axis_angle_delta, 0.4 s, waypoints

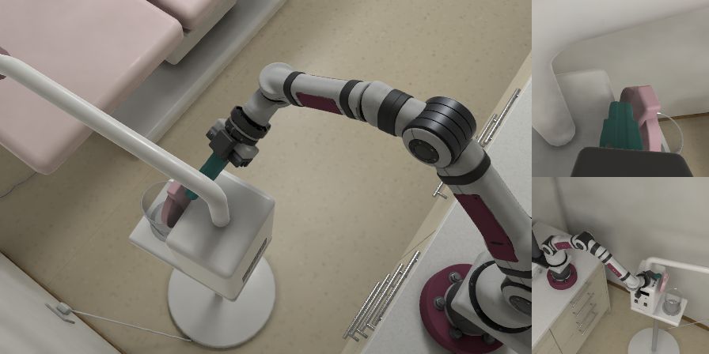R 162 -531 1034, 78 -17 -60, -21 -98 0, 0. Camera 347 -259 1849, -32 -21 -92, -59 81 2

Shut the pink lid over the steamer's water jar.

position: 0.5 -0.2 -0.3; rotation: -0.72 -0.06 -0.69 0.4
